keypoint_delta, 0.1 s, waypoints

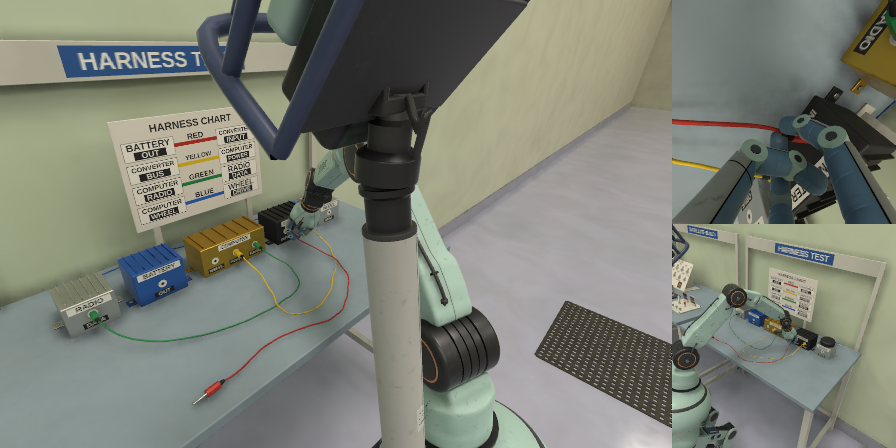R -122 590 1034, -33 89 32, -64 -46 62, 14, tips 0 28 101, 9 -2 146, -8 -1 146. Base. Camera 638, 1 46 89, 100 -2 0

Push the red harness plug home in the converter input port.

R493500506504502499498498505t500500501i480499489m521499489 B500500500
